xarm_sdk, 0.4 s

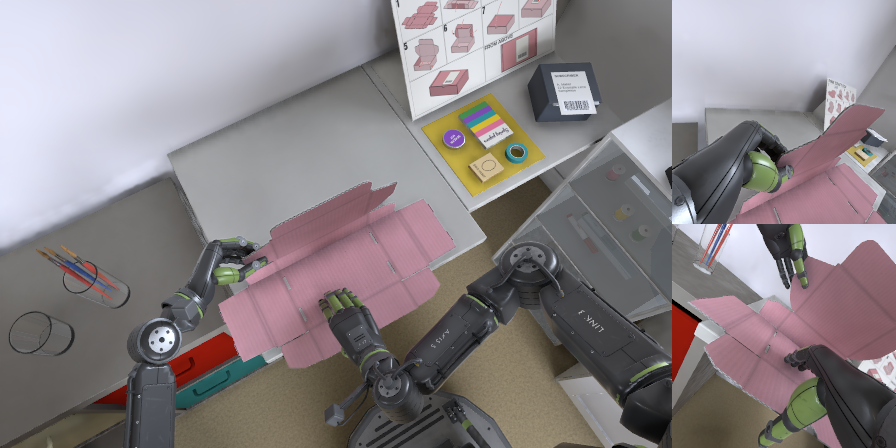R 426 52 -4, 31 0 -95, 95 1 31, 96, tips 15 -12 123, 21 106 124, 4 108 125, -13 107 122, -28 104 102. L 583 123 136, -14 -85 -50, -97 22 -10, 0, tips 14 -40 124, 20 -53 124, 5 -53 124, -13 -51 122, -28 -53 109. Base. Camera 286 116 903, 34 -17 -92, -49 -87 -2
right.set_servo_cartesian([426.0, 52.2, -3.6, 161.9, 0.2, 90.6])
right.set_gripper_position(850)
right.move_thumb(14.9, -12.3, 123.0)
right.move_index(21.2, 105.6, 124.2)
right.move_middle(3.9, 107.8, 125.2)
right.move_ring(-12.5, 106.7, 121.6)
right.move_little(-28.1, 104.4, 102.2)
left.set_servo_cartesian([583.4, 123.4, 135.5, -169.3, -59.1, -111.8])
left.set_gripper_position(0)
left.move_thumb(14.4, -40.2, 123.7)
left.move_index(20.0, -53.1, 123.7)
left.move_middle(4.7, -52.8, 124.2)
left.move_ring(-12.6, -51.0, 121.8)
left.move_little(-27.9, -52.9, 109.2)
base.move(0.0, 0.0, 0.0)

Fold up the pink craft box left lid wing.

right.set_servo_cartesian([424.6, 51.2, -11.5, 164.0, 0.3, 91.0])
right.set_gripper_position(785)
right.move_thumb(14.7, -12.3, 123.2)
right.move_index(21.1, 105.7, 124.6)
right.move_middle(4.9, 95.7, 127.2)
right.move_ring(-12.6, 106.7, 121.6)
right.move_little(-28.2, 104.3, 102.2)
left.set_servo_cartesian([542.1, 122.8, 126.4, -150.8, -48.1, -134.3])
left.move_thumb(17.7, -62.4, 114.2)
left.move_index(20.2, -44.9, 120.8)
left.move_middle(4.9, -44.3, 119.0)
left.move_ring(-12.1, -47.4, 119.9)
left.move_little(-27.8, -53.3, 109.1)
base.move(0.1, 0.0, 0.0)
